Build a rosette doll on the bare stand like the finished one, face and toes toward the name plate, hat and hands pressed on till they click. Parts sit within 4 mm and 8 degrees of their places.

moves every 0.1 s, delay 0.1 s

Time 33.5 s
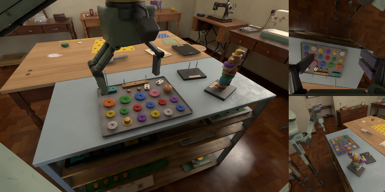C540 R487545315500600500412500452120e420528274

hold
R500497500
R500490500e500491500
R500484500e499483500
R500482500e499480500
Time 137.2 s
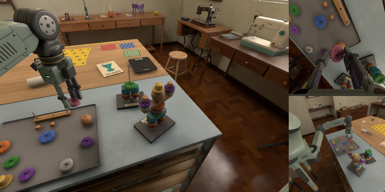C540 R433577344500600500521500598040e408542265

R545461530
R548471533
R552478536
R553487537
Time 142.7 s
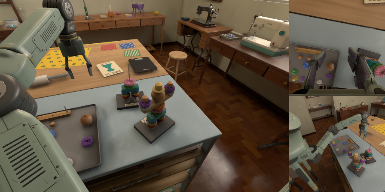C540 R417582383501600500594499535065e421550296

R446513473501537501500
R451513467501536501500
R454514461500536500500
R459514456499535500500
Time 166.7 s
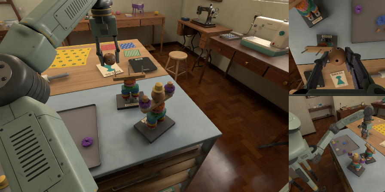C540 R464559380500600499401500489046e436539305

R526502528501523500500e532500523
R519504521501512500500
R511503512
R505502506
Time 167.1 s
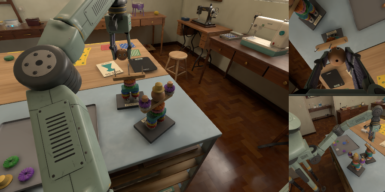C540 R472560389500600499401500512046e447539313

hold
hold
hold
hold
hold
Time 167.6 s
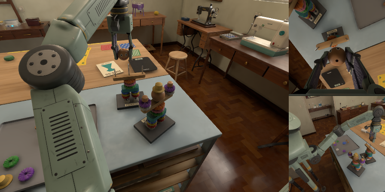C540 R473561390500600500401500511046e447539313

hold
R507501492
R514502486499500500500
R513503488
R508505494
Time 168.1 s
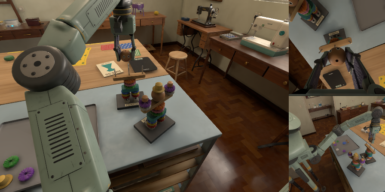C540 R477561386500600500401500511046e445539311

R502507498
R500509499
R500514500
R500520500
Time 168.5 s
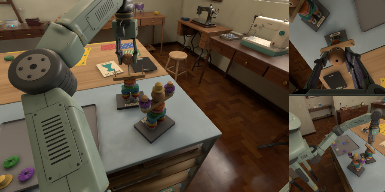C540 R478567385500600499401500511046e442542311

R500525500
R500526500
R500521500
R500514500
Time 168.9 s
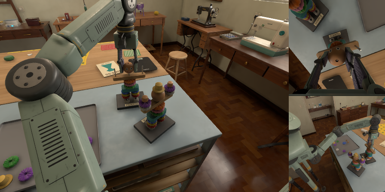C540 R478576385500600499401500511046e438546311

R500508500
hold
R500500500
hold
R500500500500500500511
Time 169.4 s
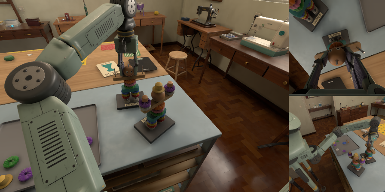C540 R478578385500600499401500511046e437548311

hold
hold
hold
R500497500
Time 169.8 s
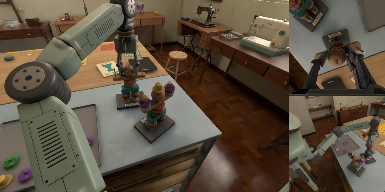C540 R478578385500600499401500511057e437547311

R500485500
R499473498
R493469487500499500500
R485474473500497500500
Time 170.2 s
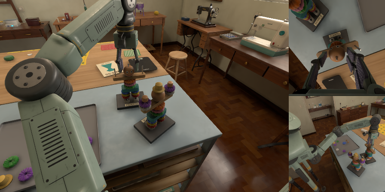C540 R476569383500600499401500511057e439543309

R475485458500495500500
R470496448500494500500
R467505443499492500500
R467511442499492500500
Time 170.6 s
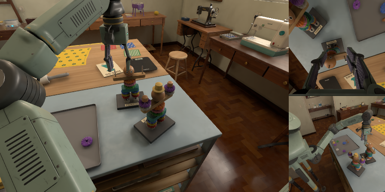C540 R465565363500600500400500502057e422542293

R468517443499491500500
R469520445499491500500e467509443
R469525446499491499500e473502434
R470528446499491499500e478506434
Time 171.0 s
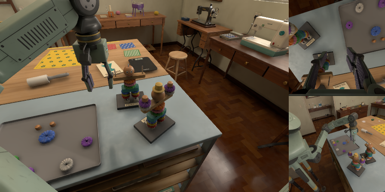C540 R453572342499600501400499491057e407545267

R471531448499491500500e481517439
R472534451499492500500e488514436
R472536451499492499500e495511433
R473537451499492499500e497519434
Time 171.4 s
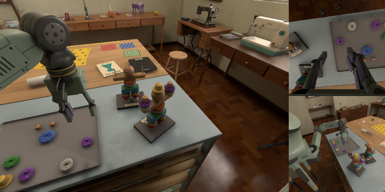C540 R440586320500600501402500478057e401551238

R476535458499494500500e503514442
R480533465499495500500e509506449
R486526475e507507464
R491519484
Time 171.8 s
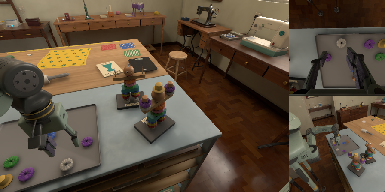C540 R431601302500600500405500469057e404557216

R496510494
hold
R501500500
hold
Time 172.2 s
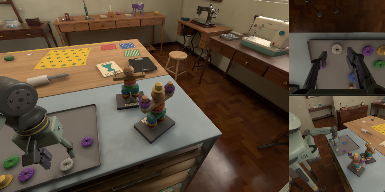C540 R429605300500600500405500469057e404558214

hold
hold
hold
R499509500500499500493
R499519500
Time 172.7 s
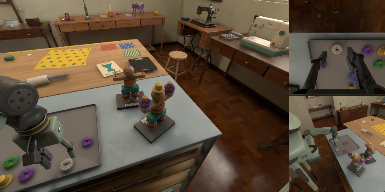C540 R429606300500600500405500469057e403559215

R499522500
R500519500
R500516500
R500512500
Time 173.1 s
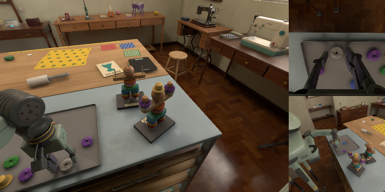C540 R429615300500600500405500469050e403563214

R500507500
hold
hold
hold
R500500500500500500476
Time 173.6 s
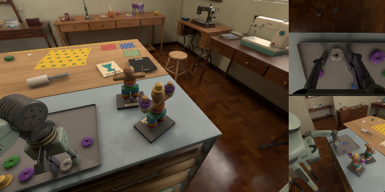C540 R429616300500600500405500468050e402564214

hold
hold
hold
hold
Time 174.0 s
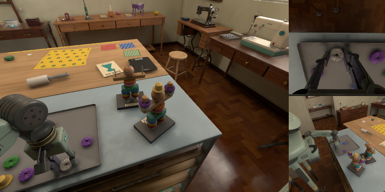C540 R429616300500600500405500468039e402564214

hold
R500500500
hold
R501492501
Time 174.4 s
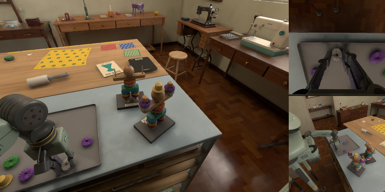C540 R429616300500600500405500468030e402564214

R502477503
R508463511500496500495
R516454523500490500500e502463530
R524452534500486500500e504456542
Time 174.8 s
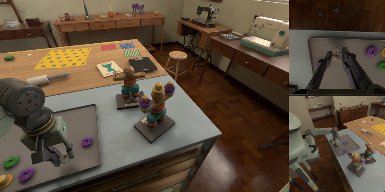C540 R433602305500600500408500462029e403554221

R529455540500484500500e507458548
R532458543500483500500e505472557
R532462544501482500500e505484559
R533464546501480500500e509486562
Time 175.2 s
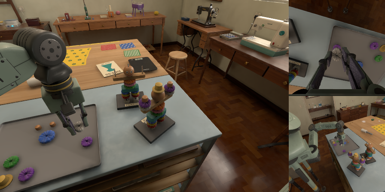C540 R448581325500600500422500437029e406541244

R534466547500480500500e514488563
R534469547501481500500e519489561
R535472550501480500500e524491562
R536476551501480500500e529491559
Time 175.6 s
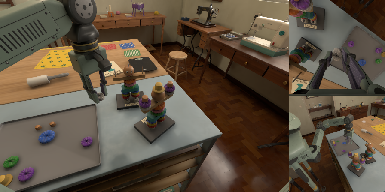C540 R462568346500600499444499417029e414536271

R537479551501481500500e534495558
R538483552501481500500e540493554
R538487553501482500500
R537492552501484501500
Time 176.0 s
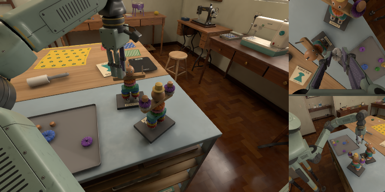C540 R477562365501600499465499406029e431532295

R534499548501487501500
R526506538502491500500
R515513523502495500500
R506513512
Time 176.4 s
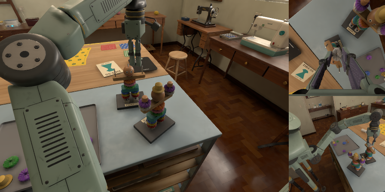C540 R489563381500600500479500402029e446533308

hold
R499502501500500500500
R499501500
hold
hold
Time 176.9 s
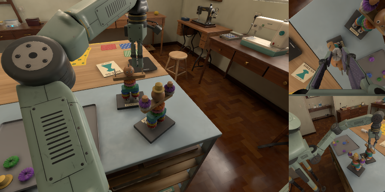C540 R489565382500600500480500402029e446534309

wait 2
R506501509
R511503518
R510506516500500500500
R505507508
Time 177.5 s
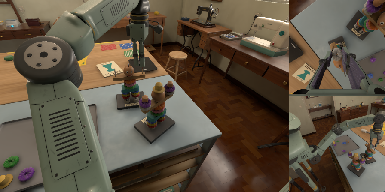C540 R492566387500600499480499402029e452536313

R501506502
R500509501
R500516500
R500523500
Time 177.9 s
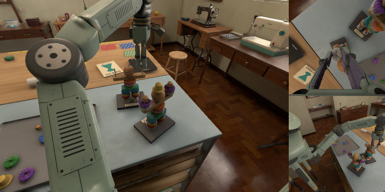C540 R493570388500600500480500402029e450537313

R500521500
R500515500
R500508500500500500490
R500503500500500500490
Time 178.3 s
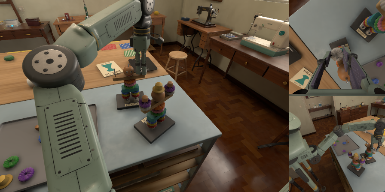C540 R493578388500600500480500402036e448540313

hold
hold
hold
hold
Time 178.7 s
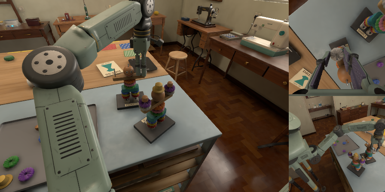C540 R493578388500600500480500402039e448540313

R500500500500500500511
hold
hold
hold
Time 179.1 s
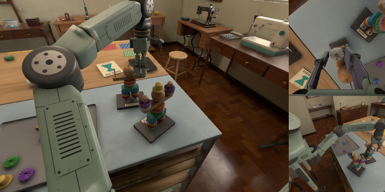C540 R493578388500600500480500402050e448540313

R499491499
R498476499500499500500
R491465492500495500500
R479461481500489500500
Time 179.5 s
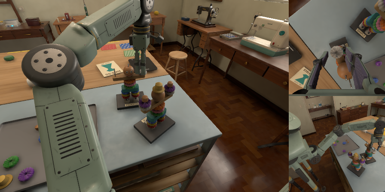C540 R492571387500600500481500402050e449536312

R466468470500484500500
R457480462500481500500e460493466
R451492458500479500500e454499460
R448500457499477499500
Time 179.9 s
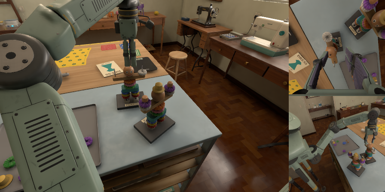C540 R473559371500600501510501401050e434532297

R450504456499476500500
R451508456499475500500e460509454
R450511456499474500500e462515454
R450514458499474500500
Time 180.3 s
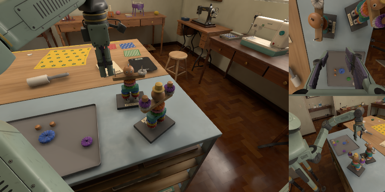C540 R455561355500600501541501409050e417535276

R449516456499473500500
R450516456499473499500
R450517457499473499500
R452519459499474500500
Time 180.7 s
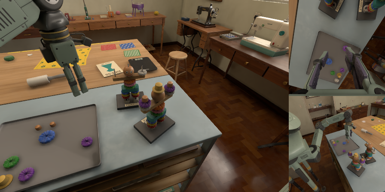C540 R433568336500600501573501432050e407539252

R453521459499474500500
R453522458499474500500
R452524458499474500500
R454525460499475500500
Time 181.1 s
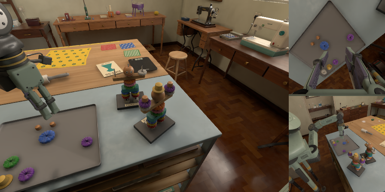C540 R413577318500600501594500465050e405544229

R454526460499476500500
R453527460499476500500e510504460
R454527460500477501500
R454527460500478501500
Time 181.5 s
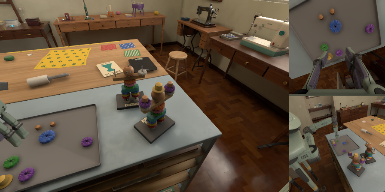C540 R393589301501600500600499501050e408548212

R458528463500481500500
R462527467499484500500
R469524473499488501500
R480519482500494501500
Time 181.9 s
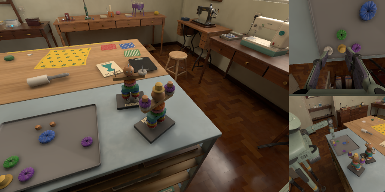C540 R375600285501600500596499528050e410554203

R490512491
hold
hold
hold
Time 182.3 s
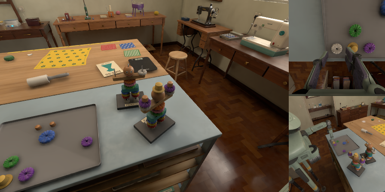C540 R371605282500600500595500531050e410556201

R500500501
hold
hold
hold
R500509500
